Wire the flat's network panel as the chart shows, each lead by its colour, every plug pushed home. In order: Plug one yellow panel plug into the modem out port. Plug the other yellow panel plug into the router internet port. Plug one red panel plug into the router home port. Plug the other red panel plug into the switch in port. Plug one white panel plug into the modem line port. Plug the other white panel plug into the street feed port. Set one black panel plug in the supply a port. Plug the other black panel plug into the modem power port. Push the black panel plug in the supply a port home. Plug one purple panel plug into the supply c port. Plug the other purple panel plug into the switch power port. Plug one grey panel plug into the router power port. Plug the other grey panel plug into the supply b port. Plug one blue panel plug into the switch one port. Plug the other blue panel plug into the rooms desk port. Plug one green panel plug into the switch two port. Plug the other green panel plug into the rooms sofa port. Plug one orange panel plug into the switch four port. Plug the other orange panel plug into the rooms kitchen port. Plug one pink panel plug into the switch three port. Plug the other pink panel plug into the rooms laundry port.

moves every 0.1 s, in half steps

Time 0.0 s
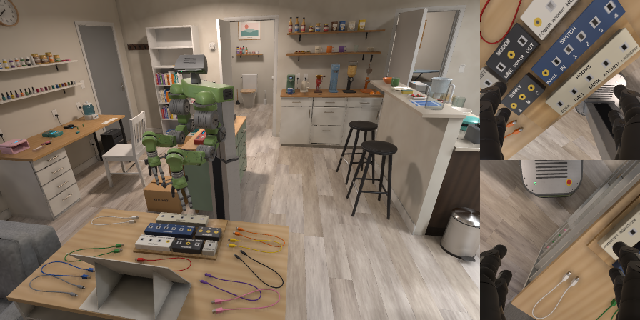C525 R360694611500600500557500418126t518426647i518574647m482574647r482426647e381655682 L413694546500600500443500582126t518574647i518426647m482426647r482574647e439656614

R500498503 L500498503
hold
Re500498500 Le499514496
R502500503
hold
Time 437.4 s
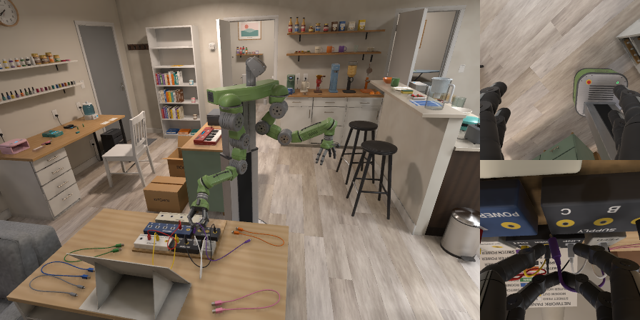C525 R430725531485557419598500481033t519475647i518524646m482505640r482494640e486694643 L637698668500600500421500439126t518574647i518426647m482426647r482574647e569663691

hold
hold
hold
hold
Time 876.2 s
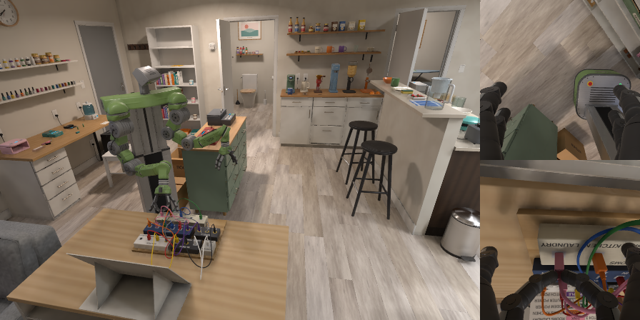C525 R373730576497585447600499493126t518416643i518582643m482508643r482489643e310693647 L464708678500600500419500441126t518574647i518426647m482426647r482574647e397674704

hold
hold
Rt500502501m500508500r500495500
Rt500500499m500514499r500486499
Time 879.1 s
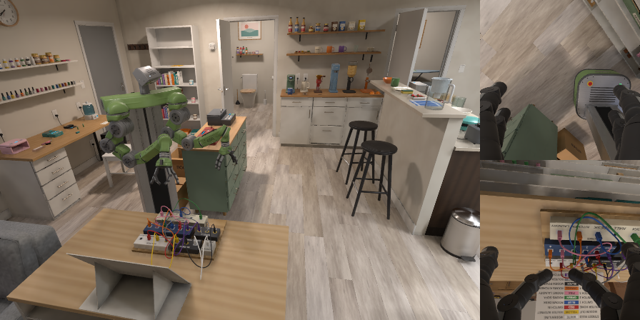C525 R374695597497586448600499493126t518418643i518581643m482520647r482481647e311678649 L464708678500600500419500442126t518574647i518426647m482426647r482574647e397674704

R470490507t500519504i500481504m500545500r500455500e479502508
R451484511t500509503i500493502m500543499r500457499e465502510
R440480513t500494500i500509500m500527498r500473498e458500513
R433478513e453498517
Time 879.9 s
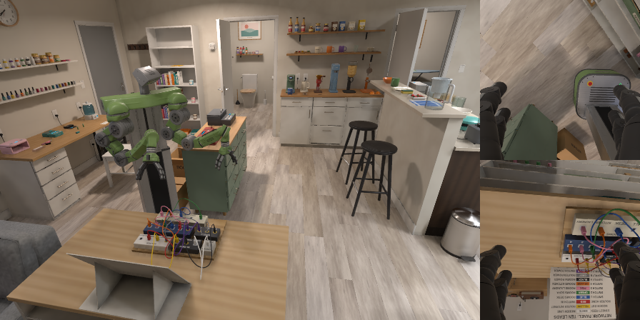C525 R354688601498586448600498494126t518425646i518574647m482574647r482426647e295678654 L464708678500600500419500442126t518574647i518426647m482426647r482574647e397674704

R479494505
R490496503
R496498501
hold
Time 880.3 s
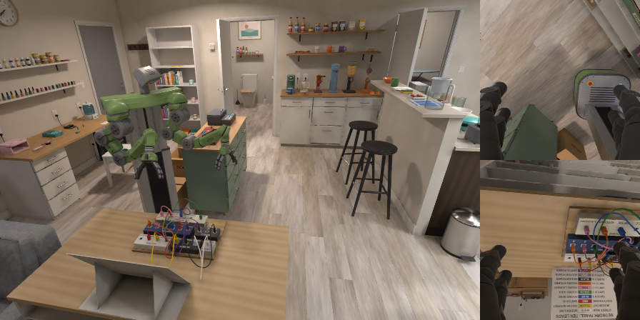C525 R352688602498586448600499493126t518425646i518574647m482574647r482426647e293677654 L464708678500600500419500442126t518574647i518426647m482426647r482574647e397674704

hold
hold
hold
hold
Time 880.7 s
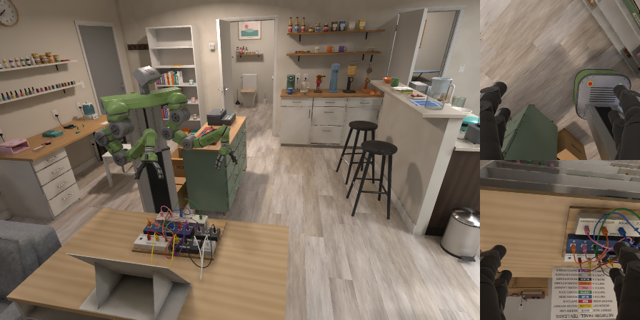C525 R352688601497586448600499493126t518425646i518574647m482574647r482426647e293677654 L464708678500600500419500442126t518574647i518426647m482426647r482574647e397674704

hold
hold
hold
hold
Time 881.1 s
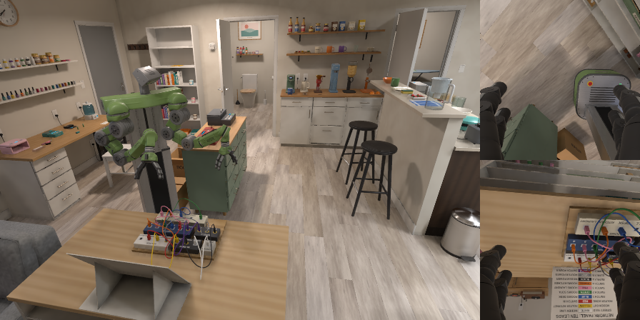C525 R352688601497586448600499493126t518425646i518574647m482574647r482426647e293677654 L464708678500600500419500442126t518574647i518426647m482426647r482574647e397674704

done
